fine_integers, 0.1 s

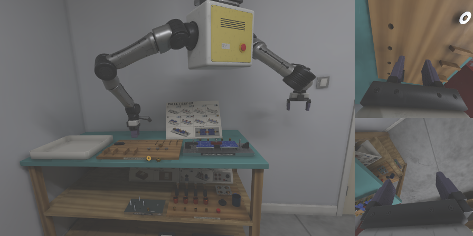R -119 -560 1037, 1 0 -100, -76 -65 -1, 94. L 364 399 910, 0 0 -100, -88 48 0, 42. Base. Camera -714 638 1228, 87 -45 -20, -47 -88 -4
-11950,-55982,103717,-28471,13151,-63,9400,36366,39880,90987,15955,-27009,-2,4180,0,0,0

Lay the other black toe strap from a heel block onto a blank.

-11939,-55986,103720,-28446,13173,-43,9400,40946,44795,90921,16200,-26882,-70,4180,7,1,0
